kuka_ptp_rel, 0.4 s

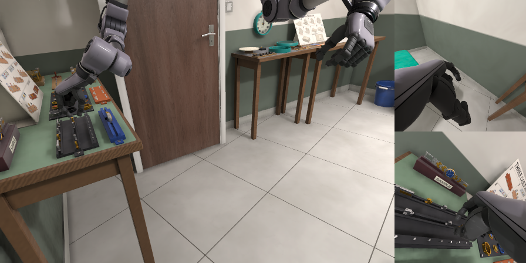R joints -13 24 93 -18 -98 102, 265 -541 921, -17 -10 -98, -20 -97 13, 5, tips 15 33 124, 22 61 126, 5 43 74, -11 40 66, -27 38 59. L joints 33 0 75 42 -83 -2, 608 106 1056, -28 -57 -77, -93 35 7, 32, tips 15 -14 109, 24 -79 111, 5 -43 74, -11 -40 66, -27 -38 59. Torso joints 633. Base. Camera 1064 -370 1197, -85 26 -47, 32 94 -6

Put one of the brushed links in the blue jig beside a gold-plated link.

R: PTP_REL {A1 1.53, A2 -0.23, A3 -6.34, A4 -0.17, A5 5.57, A6 0.61}
R: GRIP(4.5)
L: PTP_REL {A1 -0.02, A2 -0.11, A3 -0.04, A4 -0.06, A5 0.07, A6 0.00}
L: GRIP(32.4)
